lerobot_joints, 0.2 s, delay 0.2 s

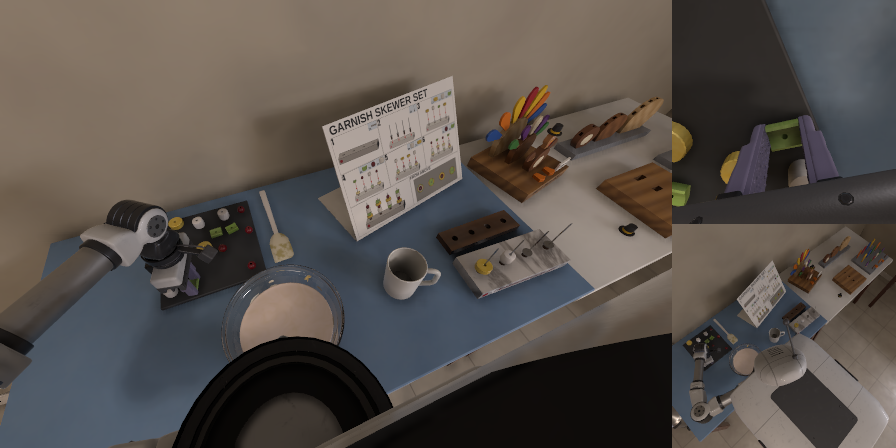R joints -83 91 99 120 94 82 64, 621 171 26, -1 1 -100, -98 20 1, 27. Torso joints 681. Base. Head -22 52. Camera 240 -28 605, 57 -23 -79, -38 -93 0
{"j1.pos": -83.2, "j2.pos": 91.2, "j3.pos": 98.9, "j4.pos": 119.9, "j5.pos": 93.7, "j6.pos": 82.5, "j7.pos": 64.3, "grip.pos": 25, "t1.pos": 680.6, "forward.pos": 0.0, "left.pos": 0.0, "turn_left.pos": 0.0, "pan.pos": -22.0, "tilt.pos": 52.0}

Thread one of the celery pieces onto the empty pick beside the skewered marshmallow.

{"j1.pos": -83.3, "j2.pos": 93.6, "j3.pos": 95.3, "j4.pos": 120.8, "j5.pos": 89.9, "j6.pos": 84.4, "j7.pos": 64.0, "grip.pos": 23, "t1.pos": 680.7, "forward.pos": 0.1, "left.pos": 0.0, "turn_left.pos": 0.0, "pan.pos": -22.1, "tilt.pos": 52.0}
